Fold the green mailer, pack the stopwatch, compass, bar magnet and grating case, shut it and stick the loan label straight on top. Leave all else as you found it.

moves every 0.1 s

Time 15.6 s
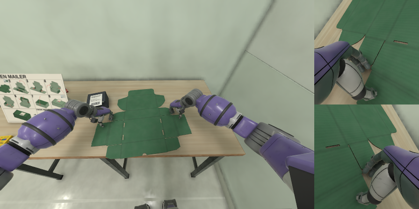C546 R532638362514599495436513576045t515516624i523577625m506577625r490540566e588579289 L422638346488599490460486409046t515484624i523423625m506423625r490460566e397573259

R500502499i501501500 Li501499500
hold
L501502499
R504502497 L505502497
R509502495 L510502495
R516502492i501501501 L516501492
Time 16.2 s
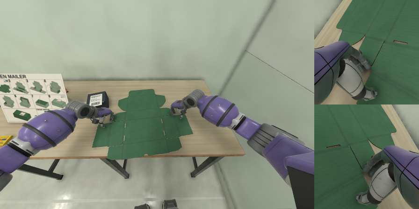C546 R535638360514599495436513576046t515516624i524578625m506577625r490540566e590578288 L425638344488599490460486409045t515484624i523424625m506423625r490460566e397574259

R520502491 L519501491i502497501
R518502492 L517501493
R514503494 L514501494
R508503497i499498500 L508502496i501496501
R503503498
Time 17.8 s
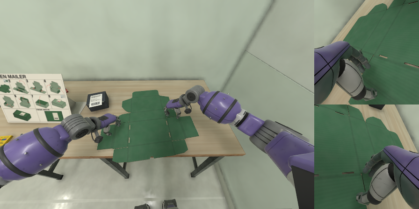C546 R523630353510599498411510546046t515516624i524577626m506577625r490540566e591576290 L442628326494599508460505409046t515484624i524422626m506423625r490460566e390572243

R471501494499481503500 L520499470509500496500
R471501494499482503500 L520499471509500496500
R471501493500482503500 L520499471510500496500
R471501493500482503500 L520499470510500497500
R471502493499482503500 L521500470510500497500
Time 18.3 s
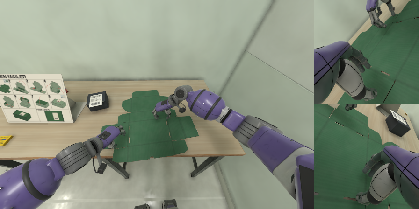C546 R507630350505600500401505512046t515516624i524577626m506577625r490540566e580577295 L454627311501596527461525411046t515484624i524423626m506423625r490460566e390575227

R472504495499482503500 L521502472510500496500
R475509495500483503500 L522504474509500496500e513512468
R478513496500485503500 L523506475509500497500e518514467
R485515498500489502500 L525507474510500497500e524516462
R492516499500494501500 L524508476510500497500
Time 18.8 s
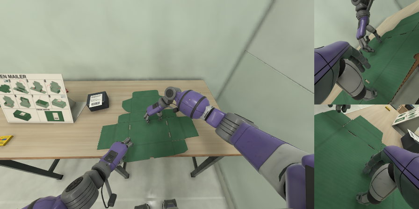C546 R496636348500600500401500485046t515516624i524577626m506577625r490540566e567579300 L467629298507590544463543418046t515484624i524423626m506423625r490460566e399582208

R497519499 L525509476510500496500
R499517499 L523508477509500496500
R502515499i500501500 L513506486505500499500
Rt499502500m501501500 L505503496502500500500
R502515499t499503500
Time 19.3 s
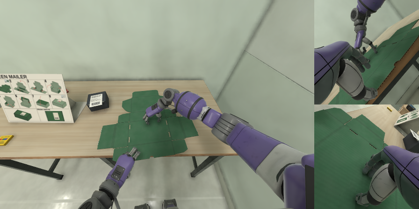C546 R494639349500600500401500484047t516514624i524576625m506576625r490540566e564580301 L475632291511584553465553423046t515484624i524423626m506423625r490460566e414587191

Ri499502500m501502500
hold
Rt498505501i499503501m500502501
Rm500502501 L499499503
Rt499505500i500500501m500500501r500500499 L499499504
Rt500509499i499497500m500497500r500500497 L499499504
Rt500510499 L499499503
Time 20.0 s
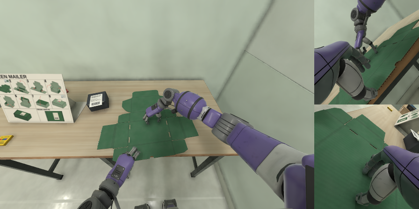C546 R494638349500600500401500484047t516514625i524576625m506577625r490540566e564580301 L475632291511584553465553423046t515484624i524423626m506423625r490460566e413587192

Rt499509499r500500497
Rt499507500i500499500m500499500r500500497
Rt499506500 L500504503
Rt499505500i499500500m500501500r500501498 L500516505
Rt499504500r500501500 L500522508
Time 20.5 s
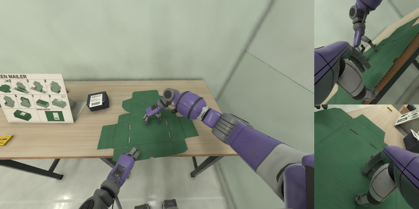C546 R494638348500600500401500484046t516514624i524576625m507575625r490541561e564580301 L475636292511584553465553423046t515484624i524423626m506423625r490460566e415588192

Ri500501500r500500501 L500518512
R503515499r500500502 L499509516
Rt499505500i500499501 L498499517
Rt499507499m500499500r501500500 L497489515498500500500
Ri499499500r500500499 L498479512497500499500
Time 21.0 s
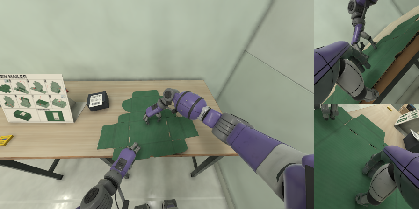C546 R494638349500600500401500484046t516514624i524576625m507575625r490541562e564580301 L474637299511585552465552422051t517488625i524423626m506423625r490460566e414591199

Rt499506500r500500498 L498474512497501499500t498496500
Rt499505500m500501500 L498473515496501500500t497493500
L498474519495500500500t497491500
Rr500500501 L497477522494500499500t498489499
Rt500506500m500500501 L497481526493500499500t498489499e483493541
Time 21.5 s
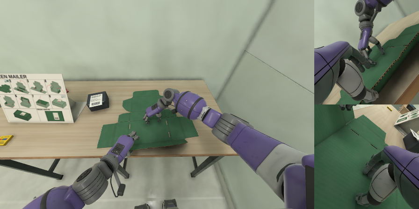C546 R495639349500600501401500485046t516515624i523576625m506575624r490541561e564580301 L473624307512589544466545418050t515488625i524423626m506423625r490460566e403588214

Rt500507500r500500499 L496486530493501499500t499489499e487494543
L496491532493501499500t499489499e493496538
L496498533494500500500e498498534
Rt499506500 L496503533496500500500t499490499e501499530
Rt499505500 L496508531497500500500
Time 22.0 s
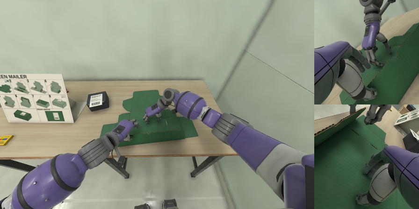C546 R494639349500600501401500484046t516515624i523576625m506575625r490541560e564580301 L471622321513593534466537414046t514484624i524423626m506423625r490460566e399586233

Rm500501500r500500501 L496511528497500500500
L497511523498500500500t500492499
Rt499504500r500500502 L498510517499500501500
Rt499505500 L499508510t499494499
Rt500506500 L499504502t499493499
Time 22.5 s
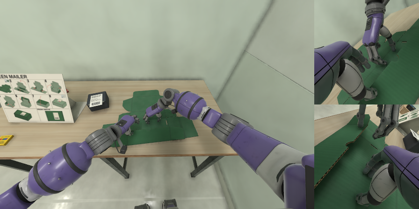C546 R495639349500600501401500485046t515515624i523576625m506575625r490541562e564580301 L469626330512594531466533412046t516484624i524423626m506423625r490460566e401587241

Rr500500499 L501494486502500499500
Rm500499500 L503487471505500499500
L506488459507500499500
Rr500500499 L505497457507501500500t500499500
L502506462507502501500t500501501
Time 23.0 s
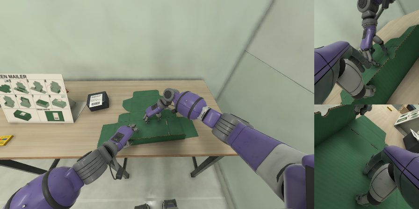C546 R495638349500600501401500484045t516515624i523576625m506575624r490541560e564580301 L471622311513591539465541416040t514477623i524423626m506423625r490460566e399587225

L495509472504505503500t500504501
L486507483498509505500t500505501
L478504493494512506500t501505500
L475503498491514506500
Rt499505500m500501500 L475506500490514507500
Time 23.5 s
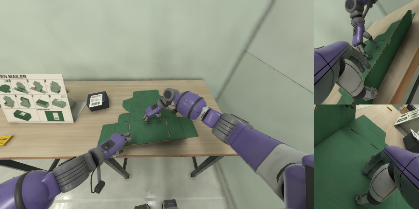C546 R495638349500600501401500484045t516515624i523576625m506574624r490541560e564580301 L462625304510595531445531423046t515483624i524423626m506423625r490460566e388572223

Rr500500501 L475509504491513507500
L479509506493511505500
Rt499506500 L489505504496505502500
hold
Rr500500499 L500500501499500500500
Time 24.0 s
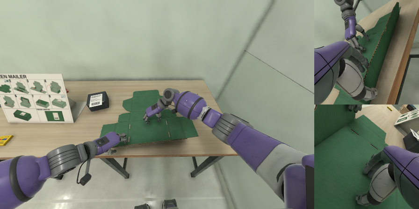C546 R495638349500600501401500485046t516515624i523576625m506575624r490541561e564580301 L455628304508597522434521428046t515484624i524423626m506423625r490460566e382562231

hold
Rt500507500
Ri500498501 L498501506499501500500
Rr500501499 L495500518496503500500
L495498528494507500500
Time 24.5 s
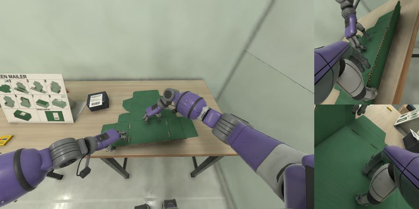C546 R495638349500600501401500485046t516515624i523576625m506575624r490542560e564580301 L454628309508598518432518429046t516484624i524423626m506423625r490460566e382561234

Rt500506500 L498498529495513501500
Rt499505500i500499500r500500501 L501497527497517501500
Rt499504500 L505497524498518501500t498499500
Ri501500500m500501501r500499502 L509498520499519500500
Rt499503500r500499502 L512498515500518498500
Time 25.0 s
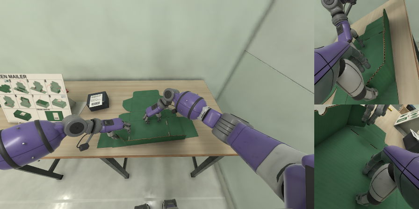C546 R495638349500600501401500485046t516515624i523576625m507576625r490541561e564580301 L456626321512599510413515454047t516485624i524423626m506423625r490460566e385559251

Rt499504500r500499502 L515497513501518495500t498498500
L516497511501518493500
L517497508501517492500t498497500
Rt499503500 L519497505501514490500
Rr500500501 L520498501501512488500
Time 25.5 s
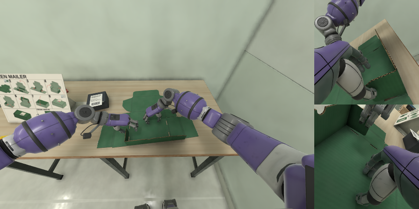C546 R494638349500600501401500485046t516515624i524576625m507575625r490541562e564580300 L466624324529595506406530482046t514484624i524423626m506423625r490460566e392565259

L521498498502510485500
L522499494501508484500
Rt499504500 L520501489501505487500t500498500
L519502485501504489500t501498500e504512493
L515503483500503491500
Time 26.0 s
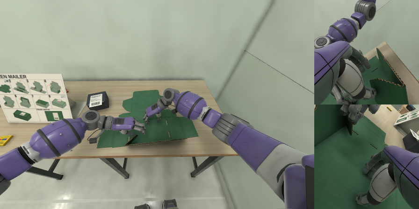C546 R494638349500600501401500485046t516514624i524576625m507575625r490541563e565580300 L478623318552585504415553494045t514483624i524423626m506423625r490460566e397574258

L510503485500502493500t501499500
L506502490500501496500
L503502495500500498500t502500500
hold
hold
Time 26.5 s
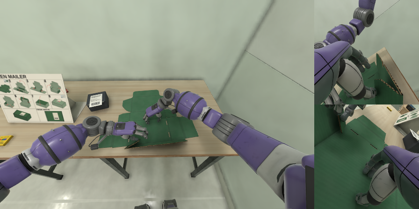C546 R494638348500600501401500485046t516515624i524576625m507575625r490541563e565580300 L481624314557582504418557495045t515483624i524423626m506423625r490460566e397577255

hold
hold
Lt501501500
L500502500
hold
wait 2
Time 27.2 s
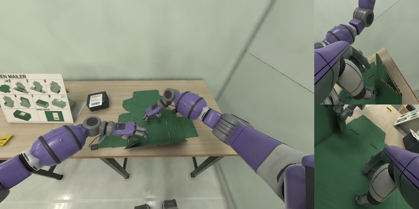C546 R494638348500600501401500485046t516515624i524576625m507575625r490541563e565580300 L481624314557582504418557495046t515483624i524423626m506423625r490460566e397577255

L495501509499499503500t501496500i500505500m500504500
L489500516499499506500t500495500i500506500m500505500
L488500516499499509500t500495500i500506500m500505500
L489502512499498511500t500496500i500506500m500505500
L489502509499498512500t500496500i500506500m500505500
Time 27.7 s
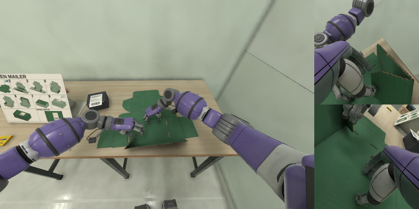C546 R494638348500600501401500485046t516515624i524576625m507575625r490541563e565580300 L475624319544590504411544492032t515478624i524431626m506430625r490460566e396573259

L488502507499499513500t500496500i500506500m500505500
L488503505500499513500t500496500i500507500m500505500
L489503503501499513500t500496500i500507500m500505500e494484506
L489504500502500513500t500495500i500507500m500505500e493484504
L489504497503500512500t500495500i500507499m500505500
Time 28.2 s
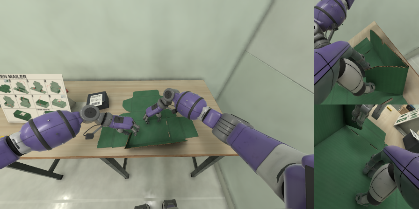C546 R494638349500600501401500485046t516515624i524576625m507575625r490541563e564580300 L468626321521598506403521491017t515471625i524441626m506438625r490460566e393565262

L489504496503500511500t500495500i500507499m500505500
L490504496503499511500t500495500i500506500m500505500
L492504496503499510500t500495500i500505500m500505500
L494504495503500508500t500495500m500505500
L494504495503500507500t500495500m500505500
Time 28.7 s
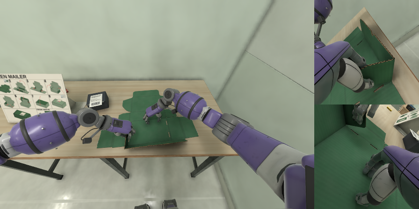C546 R494638349500600501401500485046t516515624i524576625m507575625r490541563e565580300 L462628318503599512400504491003t515465625i524449626m506445625r490460566e390561261

L495504497502499506500m500505500
L497504501t501493497i499504498m500502498r500500499
L499506505500500501500t502486495i498508497m500504497r500500497
L500509506t503480492i497511496m500506496
L500511505t503482493i497511496r500500497
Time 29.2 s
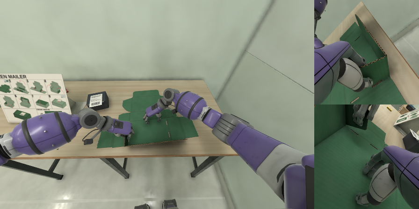C546 R494638349500600501401500485046t516515624i524576625m507575625r490541563e564580300 L461630319498599514400500490000t514462624i524449626m506448624r490460564e390561261

L500513502t503482493i496512495m499507496r500500497
L499515500
L499518499r500500497
L499520498t502481493i498510496r500499498
L499518496r500499498
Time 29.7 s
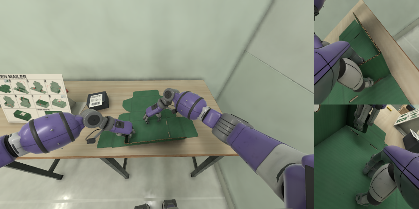C546 R494638349500600501401500485046t516515624i524576625m507575625r490541563e564580300 L461634321499599514400500490000t515462624i523450625m506449623r489458558e392563262

Lr500499498
L499514494
Rr500500499
hold
L499513497495500500500
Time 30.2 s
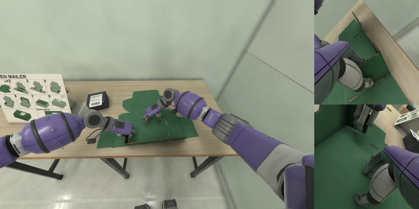C546 R494638349500600501401500485046t516515624i524576625m507575625r490541562e564580300 L461634321499599513400500490000t515462624i523450625m506449623r489457556e392563263

L499514500490500499500
L499515502488501499500
L499514502489501499500
L500513503489500499500
L500512503490500499500e512504512
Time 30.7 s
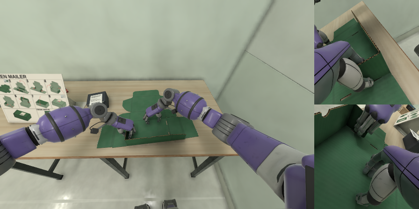C546 R494638349500600501401500485046t516515624i524576625m507575625r490541562e565580300 L461637323501599490400500490000t516462624i524450625m506449623r489457556e398565270

L500510501494500499500
hold
hold
R505498495499502500500 L500508498
R508483493499505500500e521495496 L500510498
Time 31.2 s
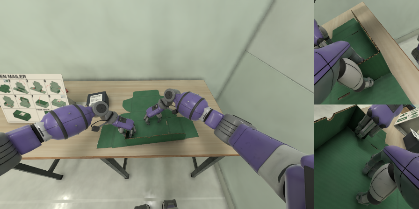C546 R496637346500600500401500487044t515517624i524576625m506576625r490541562e566580299 L462638322501599486400500490000t516462624i524450625m506449623r489457556e401565272

R512474491501510501500 L500509498
R516476486501515502500t500498500i500501500m500501500r500500504
R517483482500517502500 L500509498
R511489489499510502500
R503498497499503501500r500500501
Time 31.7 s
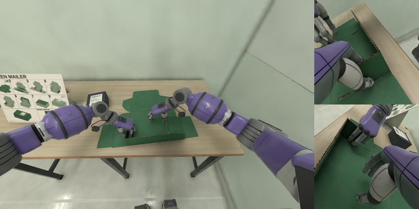C546 R502626341497600502400497508046t515516624i524577625m506577625r490541566e583578294 L461638323501599487400500490000t516462624i524450625m506449623r489457556e400566272

hold
hold
hold
R500500501500500500500 L500500500500500500500
hold
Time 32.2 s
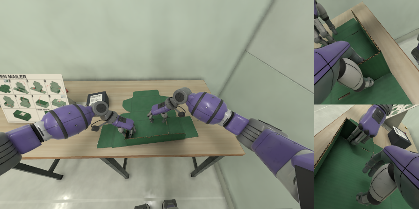C546 R502626341498600502400497508046t515516624i524577625m506577625r490541566e583578293 L461637323501599486400500491000t516462624i524450626m506449623r489457556e400565272

hold
hold
hold
R504499495499503500500 L500508499
R508496490499508501500 L500512497
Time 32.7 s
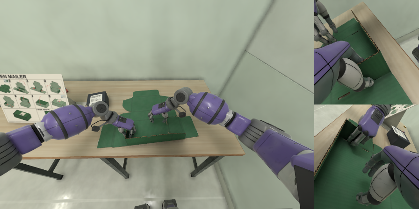C546 R503625340497600502401497512046t515516624i524577625m506577625r490541566e584578293 L461638323502599487400500490000t516462624i524450626m506449623r489457556e401566272

R513490487500512502500 L500511496
R518485485500516502500 L500510496500500500500
R520482484500517502500
R520483483500517501500
R523489482500517501500
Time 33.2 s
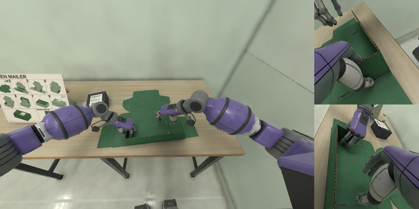C546 R512617333495600504408494538046t515516624i524577625m506577625r490541566e598575283 L461638323502599487401501490000t516462624i524450625m506449623r489457556e400566272

R526496483500517502500
R527499483500517502500
R528500483500518502500
R527502483501517502500
R525504484501514501500
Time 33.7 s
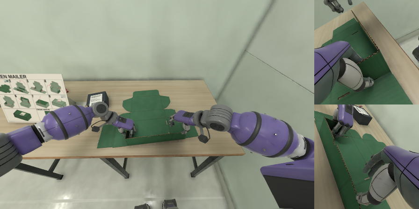C546 R528616322493599507427490568046t515516624i524577625m506577625r490541566e613568266 L461638323502599487401501490000t516462624i524450625m506449623r489457556e400566272

R516512490500508501500
R507521495500502501500
R501526498500498501500
R500526499501497500500
R500516500501498500500
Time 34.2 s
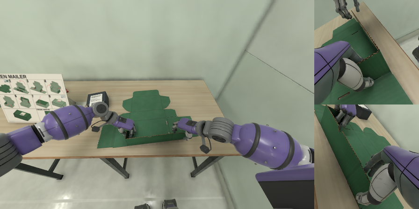C546 R531627320491599508428488569046t515516624i524577625m506577625r490541566e615569260 L462638323502599487401501490000t516462624i524450626m506449623r489457556e400566272

hold
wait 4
R499501502
hold
hold
hold
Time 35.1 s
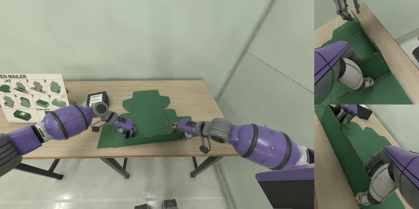C546 R531628320491599509428488568046t515516624i524577625m506577625r490541566e615569260 L462638323502599487401501490000t516462624i524450626m506449623r489457556e400566272

R498501506500492500500
R496501511500485500500
R495501515500482501500
R495501514500482501500
R493501514500482500500
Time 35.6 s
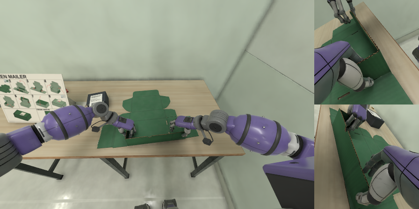C546 R529628325489599506415487551046t515516624i524577625m506577625r490541566e613566269 L462638323502599487401501490000t516462624i524450626m506449623r489457556e400566272

R491501515500482500500
R488501515500482501500t499501500
R486500513500482501500
R485500510500483503500t498502500
R484499508501483506500
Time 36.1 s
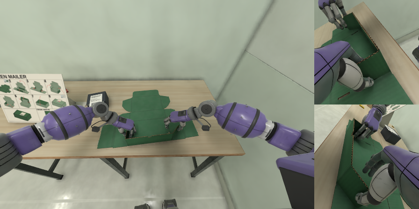C546 R523628331486599502403486521047t516515624i524577625m506577625r490541566e605570279 L462638323502599487401501490000t516462624i524450626m506449623r489457556e400566272

R482498505501483508500t498503501
R482498502501484508500
R481497499500487510500t499503500
R481496497499490512500t499504500
R480497492499491514500
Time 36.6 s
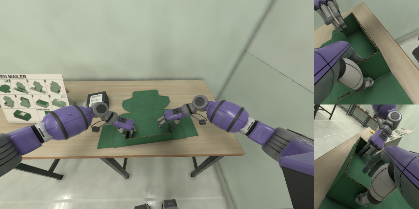C546 R513627332470595497405470493050t514512625i524577625m506577625r490541566e596577284 L462638323502599487401501490000t516462624i524450626m506449623r489457556e400566272

R480498488498492516500t500508499
R483498483498494514500t501506499
R486499480498496511500
R489499480498498508500
R493500482498498506500t502502499
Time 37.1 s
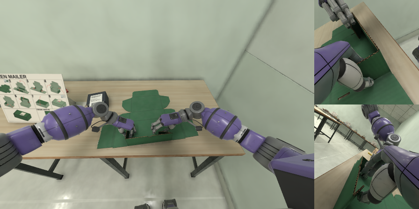C546 R503625322448585489417447484043t514519624i524577625m506577625r490541566e592584279 L462638323502599487401501490000t516462624i524450626m506449623r489457555e400566272

R496501487499499504500t502501500
R498501492499499503500t502500500e503500496
R499501496t501499500
Rt501498500i500502501
R500501499
Rt501498500i501503501
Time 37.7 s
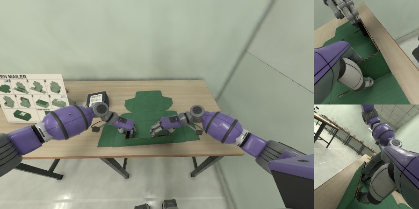C546 R502625319444582488420442483044t515518624i523576626m506577625r490541566e593584277 L462638323502599487400501490000t516462624i524450626m506448623r489457556e400566272

R501500501500501499500
R506496509501504494500 L498511498
R513491517502508488500t501499501
R519486518502508484500t500499501 L498512498
R522482516502505483500i500499500 L498512498500500500500
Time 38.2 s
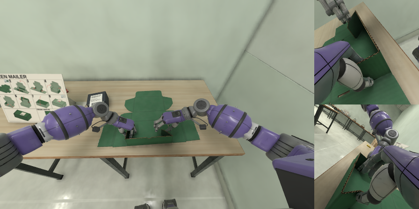C546 R508621324456590495411456490047t515516625i524578626m506577625r490541566e598578280 L462639323502599487400501490000t516462624i524450626m506448623r489457556e400566272

R523481517501505485500i500499499
R523485521501507490500
R523492532501510497500
R523499541502514504500 L498512498500500500500
R522502546502516508500 L497512498500500496500
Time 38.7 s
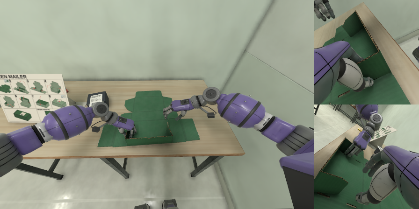C546 R522615341466594504406466507046t515516625i524577625m506577625r490540566e603570282 L462638323503599487400502490000t516462624i524450626m506448623r489457556e400566272

R523503546502516509500 L496511498501500492500
R522507544502516509500 L495511498501500490500
R522512540502516509500e491510500 L495512498501500490500
R522521537502516509500e488514499 L496511498501500489500
R520528532503515508500 L497511498501500490500
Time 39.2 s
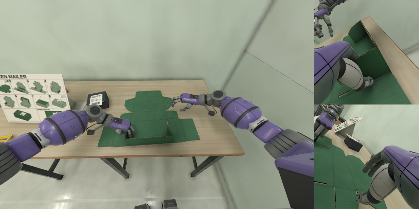C546 R534622364453586519420450532046t515516625i524577625m506577625r490541566e598576282 L461638323522597489403521491000t517460623i524448626m506446624r489457556e400570268

R513538522502512506500 L497512498501500490500
R506539513501508503500 L498512498501500490500
R500527506 L499511498500500493500
hold
R500502501
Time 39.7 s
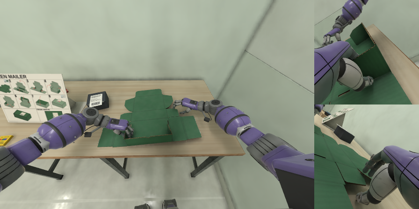C546 R536634369452584525425446538046t515516625i524577625m506577625r490540566e589584282 L461638323532594490405531491000t517459623i524447626m506446625r489457556e401573266

hold
R500501500500500500500 L501511498500500499500
L500511498500500495500
L499512498501500491500
L499512498501500493500
hold
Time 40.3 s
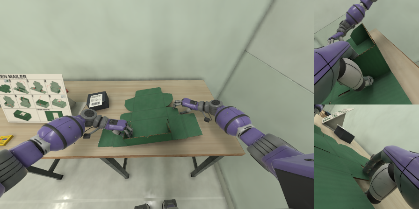C546 R536634369452584525425446538047t515516625i524577625m506577625r490541566e589584282 L460638323539592491408538491000t517459623i525447626m506446625r489457556e401575265

L501511498
hold
L501511498500501498500
hold
L501511498500500499500
hold
